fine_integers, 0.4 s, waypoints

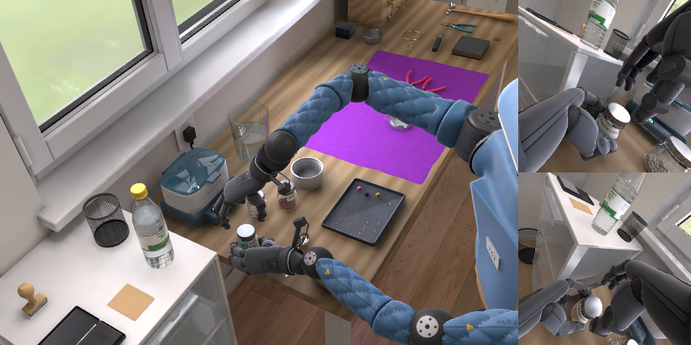R 670 -314 862, 0 0 -100, 99 -14 0, 65, tips 15 6 123, 27 86 125, 6 89 125, -13 40 65. L 669 -308 778, 15 -88 -44, -99 -17 0, 43, tips 14 -17 123, 26 -75 125, 6 -77 124, -14 -43 56. Camera 735 634 1847, -9 -74 -66, -97 21 -10
66950,-31351,86222,23657,20588,16,6489,1550,611,12339,2716,8629,12454,560,8869,12479,-1311,3999,6540,66866,-30810,77836,16909,-14217,10474,4297,1444,-1663,12342,2613,-7547,12480,560,-7673,12433,-1358,-4301,5631

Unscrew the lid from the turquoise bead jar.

66914,-31315,87258,23654,20588,3,6258,1606,742,12314,2678,8615,12442,560,8650,12476,-1330,4008,6589,66900,-30802,77791,16912,-14233,10486,2837,2354,-7173,9636,2414,-4542,11540,560,-4753,11265,-1347,-4305,5623
